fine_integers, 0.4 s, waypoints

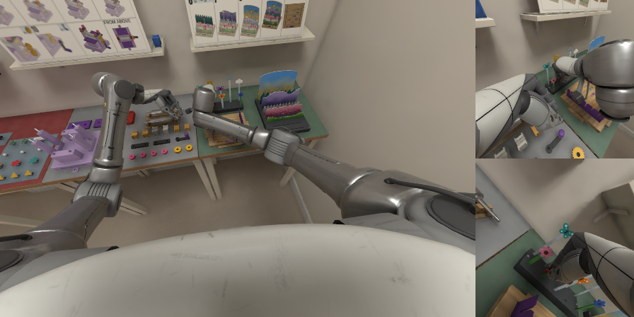R 783 53 63, 32 -22 -92, 94 16 29, 0, tips 17 43 135, 18 59 136, 7 47 80, -11 44 71. L 641 189 138, -25 -47 -85, -94 33 9, 3, tips 16 -36 135, 17 -64 135, 7 -47 81, -11 -44 72. Base. Camera 123 -5 620, 50 -6 -86, -11 -99 0
78268,5340,6286,18171,20582,626,0,1713,4271,13538,1768,5850,13643,703,4674,8017,-1066,4364,7115,64079,18862,13840,15387,-21203,3316,318,1613,-3617,13466,1687,-6409,13547,701,-4701,8062,-1073,-4375,7157,0,0,0

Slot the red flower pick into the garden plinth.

78288,5324,6699,18171,20584,622,0,2335,8616,10870,2682,1843,10904,704,4680,7521,-1065,4369,6629,64098,18851,13825,15394,-21206,3302,365,1553,-3602,13465,1652,-6461,13555,699,-4691,8060,-1072,-4385,7193,0,0,-2
